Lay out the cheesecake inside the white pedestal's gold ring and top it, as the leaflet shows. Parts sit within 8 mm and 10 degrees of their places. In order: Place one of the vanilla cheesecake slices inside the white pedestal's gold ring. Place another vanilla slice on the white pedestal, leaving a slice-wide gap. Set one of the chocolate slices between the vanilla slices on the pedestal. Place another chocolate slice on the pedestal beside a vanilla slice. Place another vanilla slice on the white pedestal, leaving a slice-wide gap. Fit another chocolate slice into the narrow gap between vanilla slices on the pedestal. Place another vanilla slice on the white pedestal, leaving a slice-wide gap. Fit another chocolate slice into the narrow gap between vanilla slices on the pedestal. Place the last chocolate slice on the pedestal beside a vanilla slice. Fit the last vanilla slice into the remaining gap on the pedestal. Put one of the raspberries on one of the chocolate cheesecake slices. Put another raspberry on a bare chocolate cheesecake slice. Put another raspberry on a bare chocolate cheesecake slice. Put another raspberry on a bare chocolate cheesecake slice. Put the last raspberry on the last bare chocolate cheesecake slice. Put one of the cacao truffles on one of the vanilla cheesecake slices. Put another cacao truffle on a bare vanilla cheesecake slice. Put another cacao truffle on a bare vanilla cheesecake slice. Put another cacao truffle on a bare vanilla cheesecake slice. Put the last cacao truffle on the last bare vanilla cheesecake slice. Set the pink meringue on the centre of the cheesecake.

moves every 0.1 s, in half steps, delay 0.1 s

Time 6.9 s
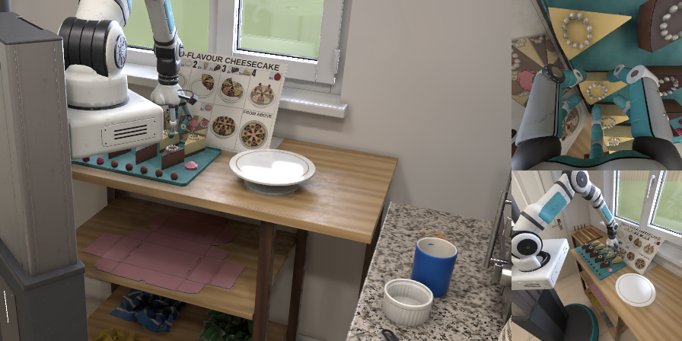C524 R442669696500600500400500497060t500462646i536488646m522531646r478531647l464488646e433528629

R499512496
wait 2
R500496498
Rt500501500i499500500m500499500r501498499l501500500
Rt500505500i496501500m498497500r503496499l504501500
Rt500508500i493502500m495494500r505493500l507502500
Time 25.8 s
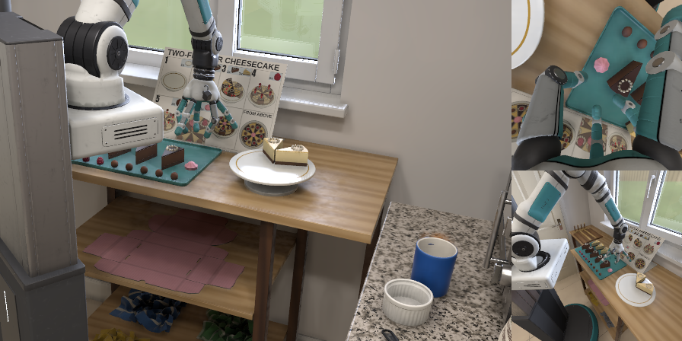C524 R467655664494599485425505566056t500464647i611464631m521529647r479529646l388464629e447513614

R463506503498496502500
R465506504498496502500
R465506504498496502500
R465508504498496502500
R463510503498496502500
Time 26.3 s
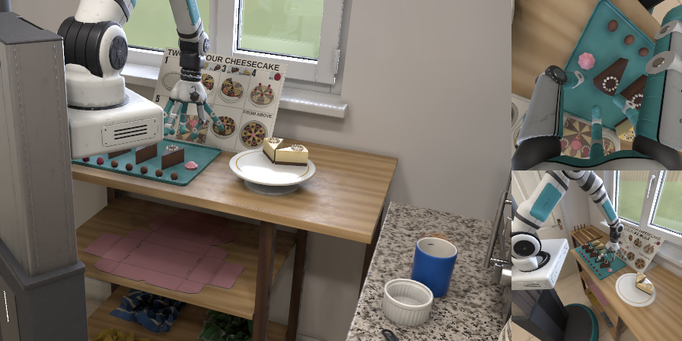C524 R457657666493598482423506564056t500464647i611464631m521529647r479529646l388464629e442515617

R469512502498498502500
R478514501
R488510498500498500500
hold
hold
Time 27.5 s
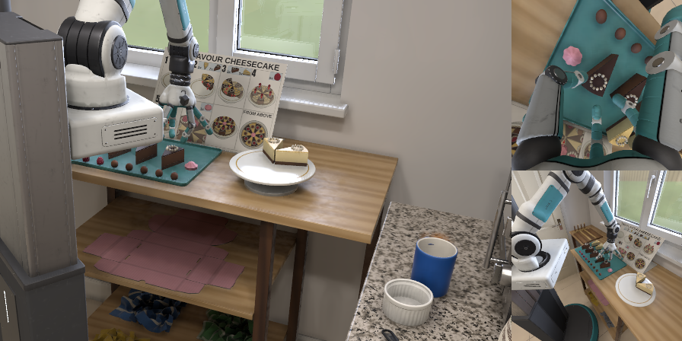C524 R450662667493598481422506562056t500464647i611464631m521529647r479529646l388464629e440518621

R500532498500502500500
R500524498
R500518498
R498508498502500500500
hold
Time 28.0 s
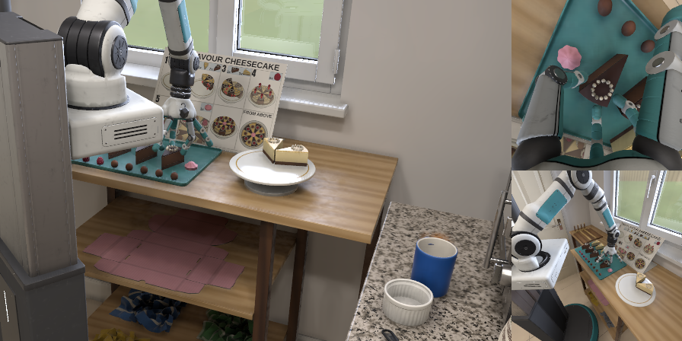C524 R450671667492598480422507563056t500464647i611464631m521529647r479529646l388464629e441524625

hold
hold
Rt500504500m498497500r502497500
Rt500508500m496495500r504495500
Rt500510500m494492500r506492500
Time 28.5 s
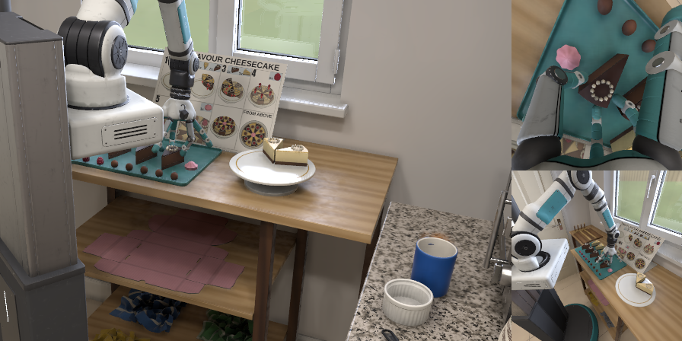C524 R450672667492598481422506563050t500468647i611464631m520527647r480527646l388464629e441524625

Rt500506500m496494500r504494500
Rt500500499m500500499
Rt500504499m498497499r500499500
Rt500508497i499500500m497495498r502498499l503501503
Ri497501503l505502505
Rt500506498i496501503l506502505
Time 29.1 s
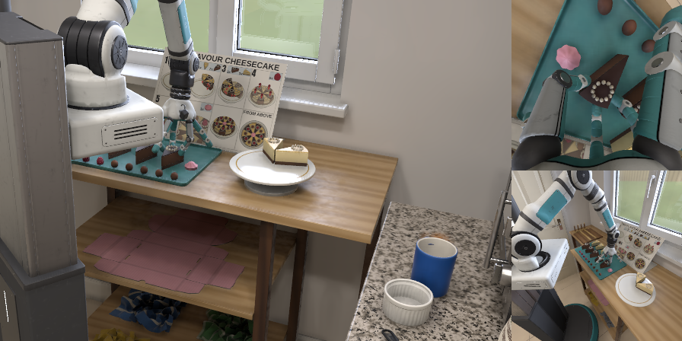C524 R450671667492598481422506563041t500473647i609464633m518525647r484522647l390464631e441524625

Rt500504498i498501502r501498499l506502505
hold
Ri498501502l504501503
Ri499500501
R500488498
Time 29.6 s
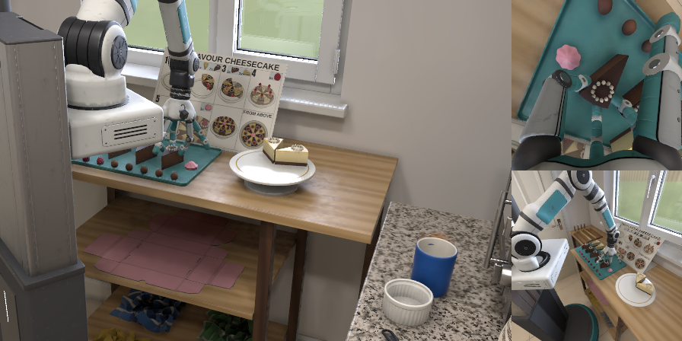C524 R450672667492598481422506563041t500472647i606465635m518525647r484522646l396466637e441524625

R500470498
R506442497
R517414496500502500500
R537402495500504500500
R562406492500506500500t500505498r502498499l502501501
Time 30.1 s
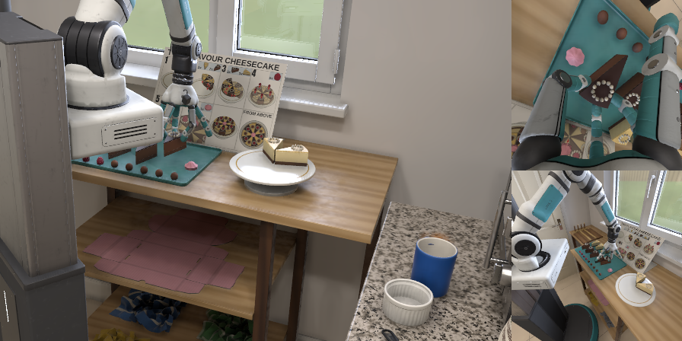C524 R454655667492598481423506564041t500472647i606465635m518525647r484522646l397467638e441514617

R586424491500508500500t500506498i499501500m496494498l503501502
R604446491498510500500l503501502
R612468490498510500500i499501501l503501502
R616482489500510500500t500505498
R619488487500510500500
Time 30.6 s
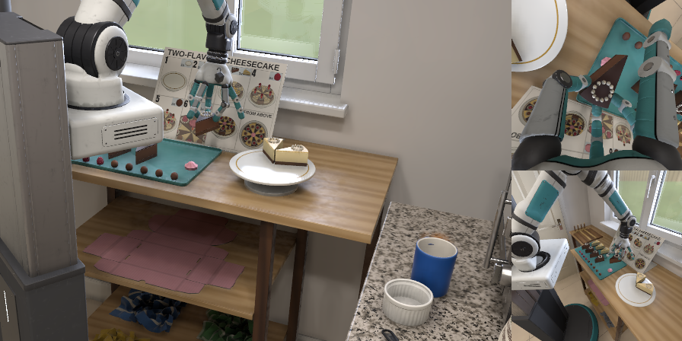C524 R478643665490598482428506569041t500473647i602467638m518525647r484522646l401468640e449511611

R619490487500510500500
R618492489500510500500
R618494489500510498500
R619494487500512498500
R619494487500512498500
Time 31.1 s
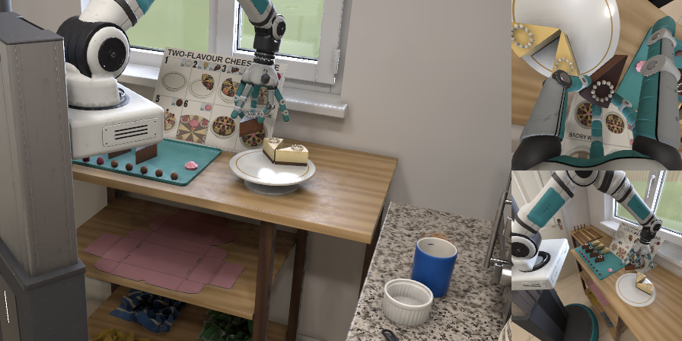C524 R513641663488598483436506577041t500473647i604466637m518525647r484522646l402468640e467521609

R615498486500510498500
R608504488500508498500
R584508491500508500500
R551510492
R521508495500502498500
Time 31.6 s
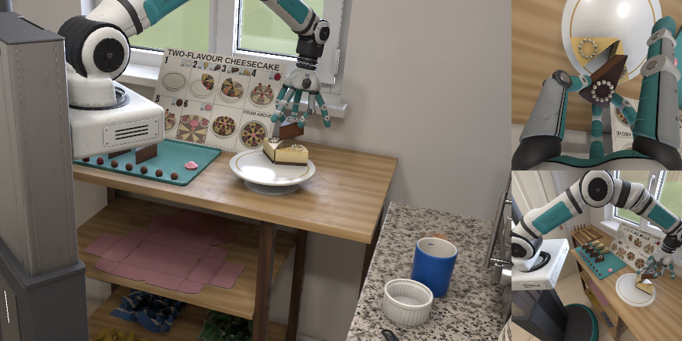C524 R537643661486598483442506581041t500473647i604466637m518525647r484522646l402468640e479533609

R504502497
hold
R500498498m496494497r503499498
R500498498
hold
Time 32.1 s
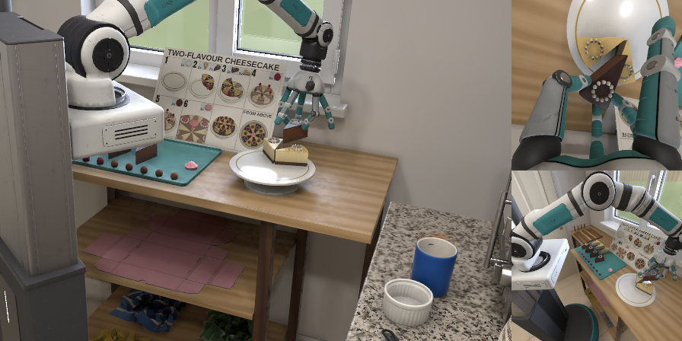C524 R539644660487598484443506582041t500473647i604466637m518525647r485522646l402468640e480535609

hold
R498520498500504500500
R498544498500506500500
R498554498
R500548498500502500500
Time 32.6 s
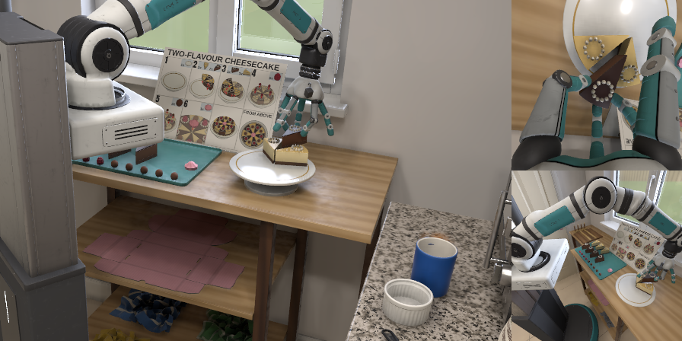C524 R539650661487598484445506583041t500473647i604466637m518525647r485522645l402468640e481538610

R498536498
R499522496
hold
R501500496
Rr502498500
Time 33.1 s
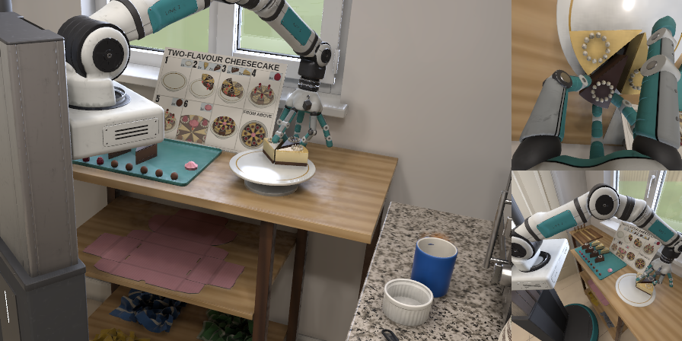C524 R539657661487598484445507583041t500473647i604466637m518525647r485522646l402468640e483543611

hold
hold
R498500498t500502499m498497498r501499499
Rt500501500m500499500r500500499
R498500498t500499500m500501500r500501499
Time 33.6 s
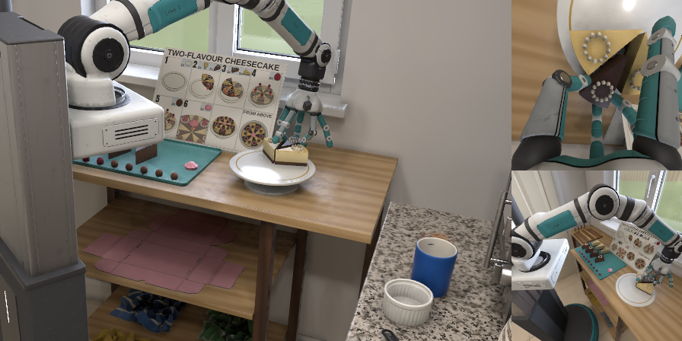C524 R539658661487598484445506583042t500472647i604466637m518525647r484522646l402468640e483543611

Rm501501500r499501500
Rt500499500m501501500r499502500
Rt500499500m501501500
Rt500496499m502503500r498504500
R501496496t500496499r499502500
R501494496i502499499m501501500l497499498
R500492498i505498496r499501501l492497494
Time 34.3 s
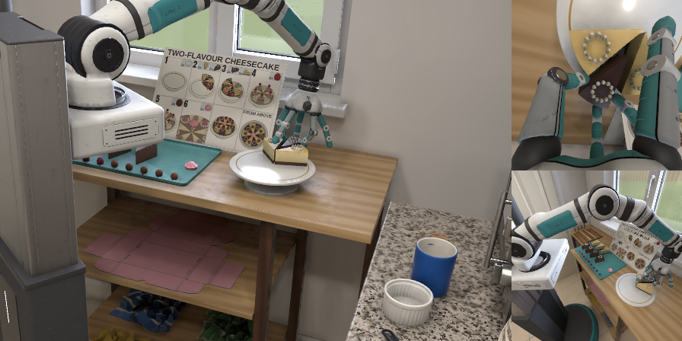C524 R539658661487598484445506583050t500467646i604466637m520528647r482526646l402468640e483543611

R500480500i506498495m499499500l489496492
R505468505i506498494r498501501l490497492
R517474524502496500500i504498496l493498494
R527488540502492500500i503499497l496499496
R521498529500492500500l497499497
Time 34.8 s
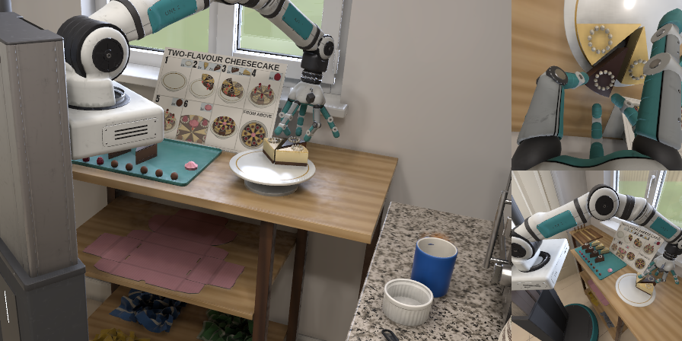C524 R541653665487598484443506582051t500466646i609464633m520528647r481527647l390464631e483544611

R509500509
Ri504499496
hold
R499500496t500501500i502499498m499498500r501498500
R500518498t500504500m497495500r503496500
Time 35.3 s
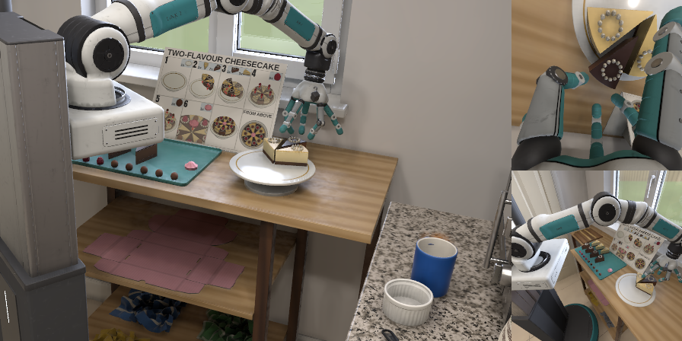C524 R543653667487598484441506581051t500466646i611464631m519527647r480527647l388463629e484549613

R501534496500502498500
R496528487t500504500m497496500r503497500
R487508478t500501500m498498499r501499499
R479496471t500504498i499500501m497496498r503496498l502501502
R478496469t500502500i502500498m500499500r501499500l499500500
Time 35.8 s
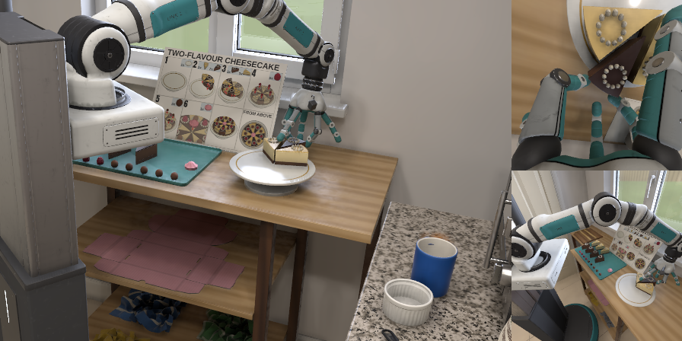C524 R541658664488598484442507581039t500471646i611464631m515522646r484522646l388464629e483547613

R481498471t500502500i501500499m499498500r501498500l500500501
R485498478t500502499i499501501m499497499r501498499l504501504
R492498487t500503499i497501503r502497499l506502505
R497498494t500502499i497501503m499499499r501499499l505502505
hold
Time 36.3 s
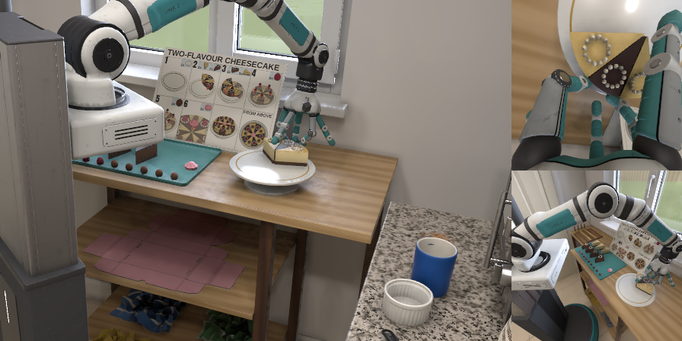C524 R538658660488598484442507581032t500475645i608465634m514519645r486519645l393465634e482542611

hold
R504480502
R503464510t500497501i502499498m502502501r498502501l498499498
R478454513500498500500t500492501i504499497m505506501r495507501l496498496
R442454511500496500500t500490501i507498494m507509501r493509501l494498495
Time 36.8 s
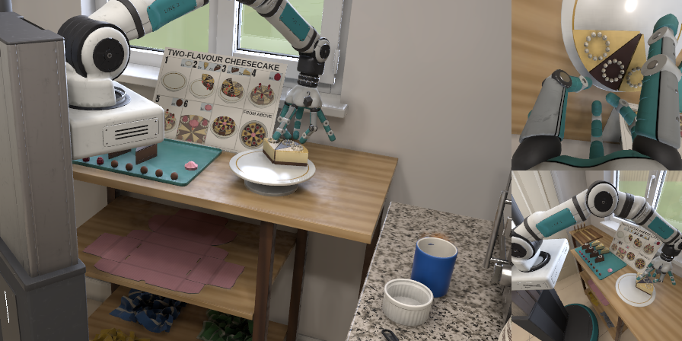C524 R537653662488598483442507581037t500472646i606466635m515521646r484521646l392465634e481539611

R410466511500494500500t500492501l495498495
R390484512500492502500r497505501
R383498515500490502500i502499498
R383502515500492500500
R381504515500492500500
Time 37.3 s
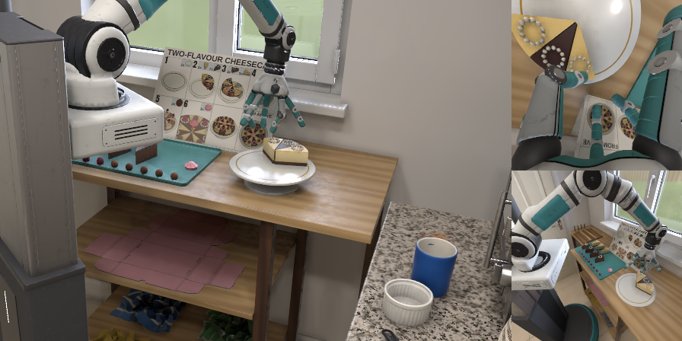C524 R509649666490598483436507577055t500465646i612464630m521529646r479529647l387463629e467524613

R381502515500492502500
R381502515500492502500
R383504513500492502500
R383504513502492502500
R381502515502492502500
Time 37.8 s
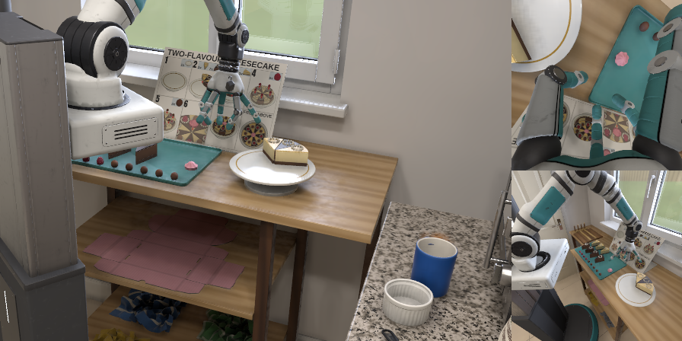C524 R477650671491598482430507571055t500464647i613463629m521529646r479529647l387463629e452517616

R381502515500492500500
R381504515500492500500
R383504515500492502500
R383504513500492502500
R383502515500492502500
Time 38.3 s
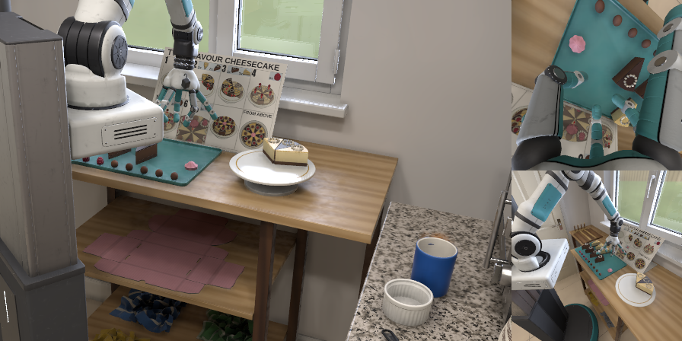C524 R445652675492598481425507566055t500464647i613463629m521529646r479529647l387463629e436515619

R381504515502490502500
R381510513502490502500
R385514514500492502500
R398524513500494500500
R414532511500494500500
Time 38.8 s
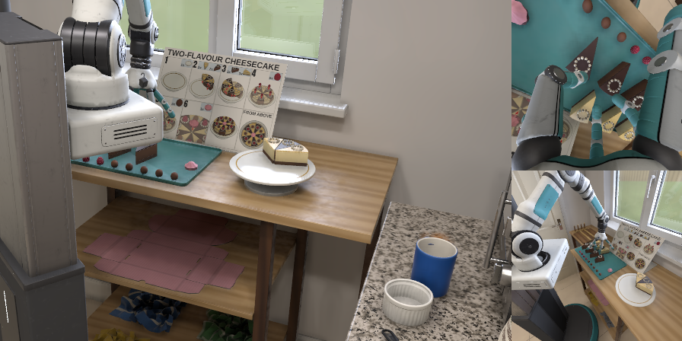C524 R417655680493598480420507560055t500464647i613463629m521529646r479529647l387463629e423517622

R447530503
R478522499
R496510498502500502500
hold
hold
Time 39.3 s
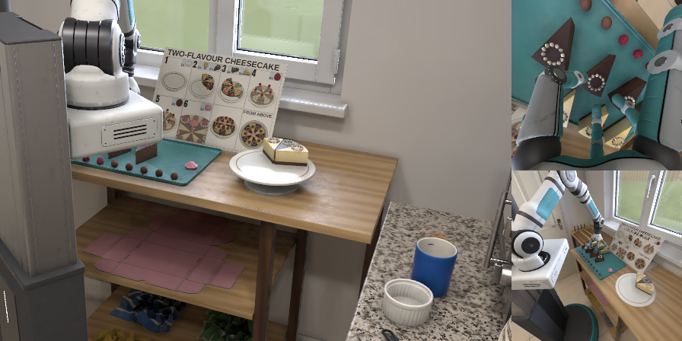C524 R408661681493598480419507558055t500464647i613463629m521529646r479529647l387463629e417522626

hold
R500498498
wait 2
R502518500
R504536502
R504540501
R502534498
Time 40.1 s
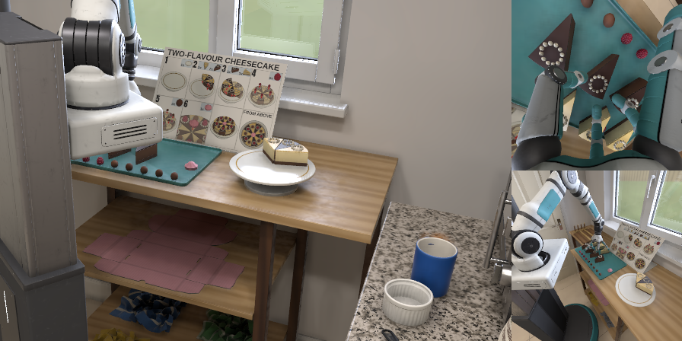C524 R408666681493598480419507558055t500464647i613463629m521529646r479529647l387463629e417527629

R500526498
R500518498
hold
hold
R499498496
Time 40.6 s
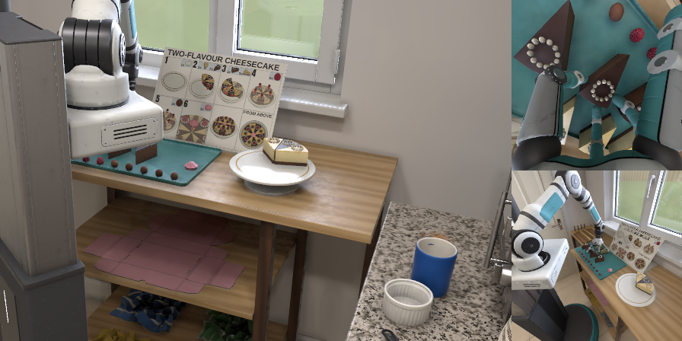C524 R409672682493598480419507558055t500464647i613463629m521529646r479529647l387463629e417530631

R499498496
hold
hold
Rt500503500m498497500r502497500
Rt500507500m496495500r504494500
Rt500510500m495492500r506492500
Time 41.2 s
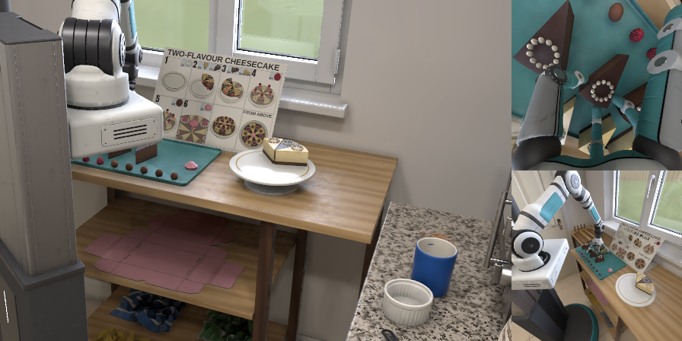C524 R408672682493598480419506558050t500467647i613463629m519527646r481527647l387463629e417530631

Rt500502500m499499500r501498500
Rt500503498i498501502m498497498r502497498l503501503
Ri495502504l505502504
Rt500506498i494502505m497495498r502497498l506502505
Rt500505499i495502505r502498500l506502505
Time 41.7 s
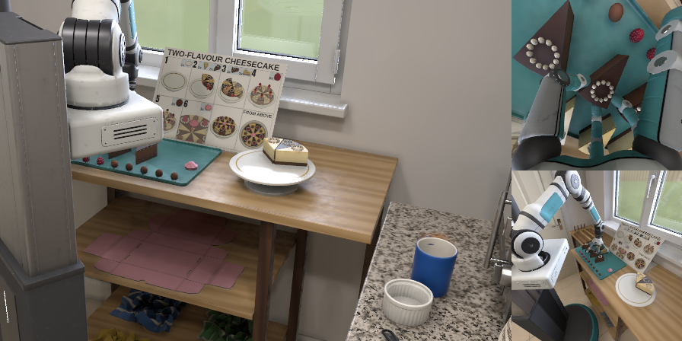C524 R408672682493598480419506558042t500471646i608465633m518525646r484522645l392465633e417530631

Ri494502505l505502504
Ri494502505m497495499l505502504
Ri496501503l505502504
R500488498l505501503
R501468496l505501503
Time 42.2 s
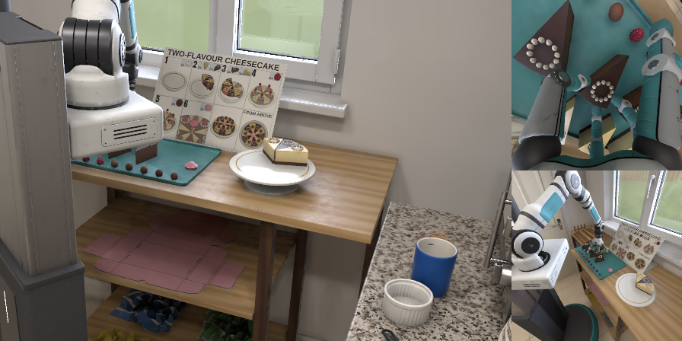C524 R408671682493598480419506558041t500471646i602467638m517525647r484522646l398467638e417530631

R509442493500502500500
R526414487500508500500
R551408478500516500500
R579422468500526500500
R600444460500532500500
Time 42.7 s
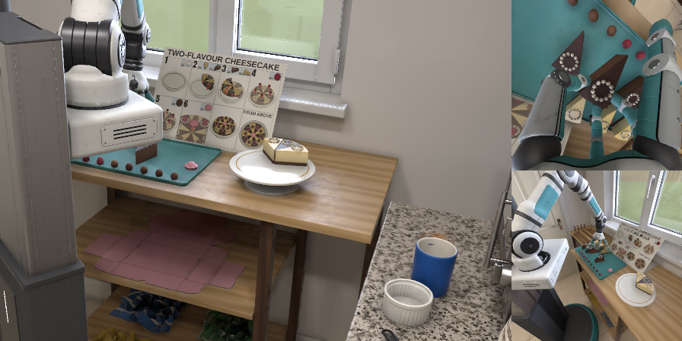C524 R416654679492598481424506565041t500471646i602467638m517525647r484522646l402468640e421518623

R610464458500536500500
R613478454498536500500
R615486452498536500500
R615490452498538500500
R615490454498538498500
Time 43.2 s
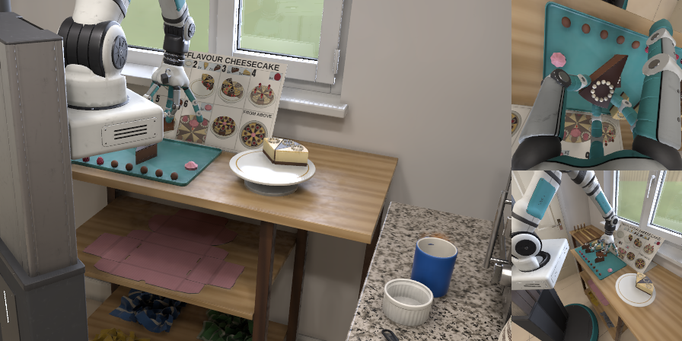C524 R446647668485598485450506586041t500471647i602467638m517525647r484522646l402468640e436509613

R615490454500538498500
R615490452500536498500
R615490452500536500500
R615490454498538500500
R615490454498538498500
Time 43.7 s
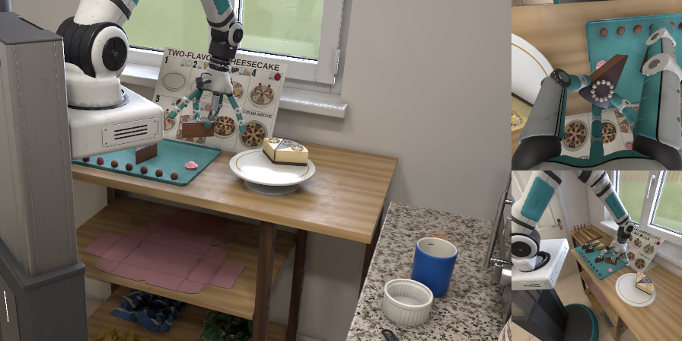C524 R477645656481598491483506598041t500471647i602467638m517525647r484522646l402468640e451507604

R615490454500536498500
R613490452500536498500
R613490452500538500500
R615490454500538500500
R615492454500538498500
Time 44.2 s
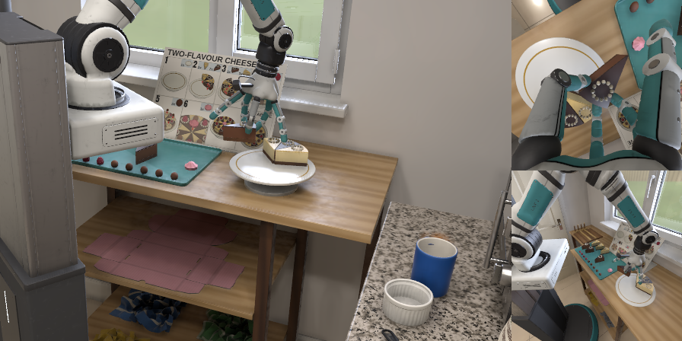C524 R511642643478598498521506598041t500471647i602467638m517525647r484522646l402468640e469511595

R615492452498538498500
R613492452498536500500
R613496454500536498500
R606500457500534498500
R583506464500528498500
